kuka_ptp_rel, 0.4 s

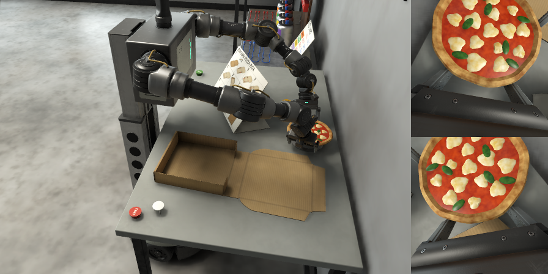R joints 82 7 -113 52 -38 20 -108, 682 -27 40, 14 47 -87, 96 -29 -1, 110. L joints 86 17 -123 55 -30 29 -112, 688 142 40, 12 -48 -87, -97 -24 0, 110. Torso joints 754. Base. Camera 535 -1268 1022, -19 76 -62, 97 24 0

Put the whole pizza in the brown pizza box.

R: PTP_REL {A1 7.31, A2 3.84, A3 2.11, A4 7.47, A5 -4.96, A6 1.17, A7 2.29}
L: PTP_REL {A1 7.68, A2 1.84, A3 2.22, A4 7.94, A5 -5.02, A6 -1.10, A7 4.14}
